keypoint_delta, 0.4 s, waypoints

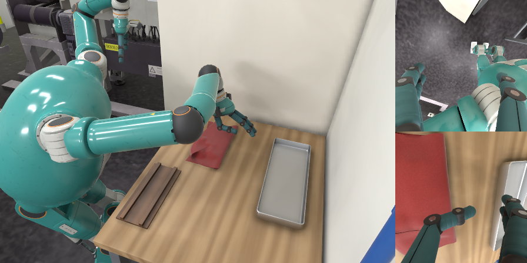R 131 649 845, 38 91 -16, 85 -41 -34, 48, tips 0 15 129, 12 79 144, -12 79 144. L -311 484 1187, -10 99 -2, 14 -1 -99, 126, tips 0 75 145, 12 -74 147, -12 -74 147. Base. Camera 1583, 1 60 80, 100 -1 0

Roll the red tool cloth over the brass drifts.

R469529513505499498497503501t500500500i500500500m500500500 B500500500
